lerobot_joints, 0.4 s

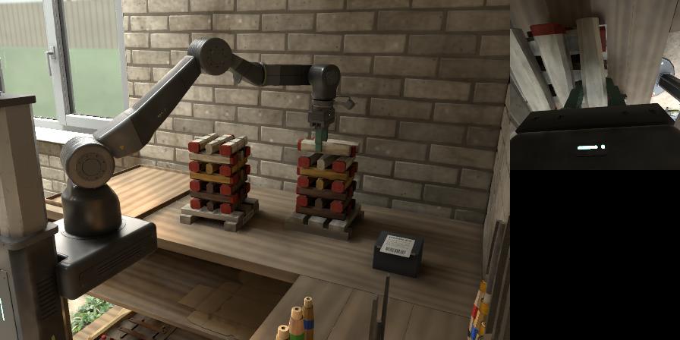R joints 32 60 32 0 88 57, 629 -428 289, 0 0 -100, -100 -3 0, 39. Torso joints 518. Base. Camera -689 -893 625, 84 45 -29, 48 -88 1
{"j1.pos": 31.7, "j2.pos": 60.1, "j3.pos": 31.7, "j4.pos": 0.0, "j5.pos": 88.2, "j6.pos": 56.7, "grip.pos": 36, "t1.pos": 517.8, "forward.pos": 0.0, "left.pos": 0.0, "turn_left.pos": 0.0}

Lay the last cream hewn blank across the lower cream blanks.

{"j1.pos": 31.6, "j2.pos": 60.8, "j3.pos": 33.0, "j4.pos": 0.0, "j5.pos": 86.3, "j6.pos": 56.8, "grip.pos": 49, "t1.pos": 517.9, "forward.pos": 0.1, "left.pos": 0.1, "turn_left.pos": 0.0}
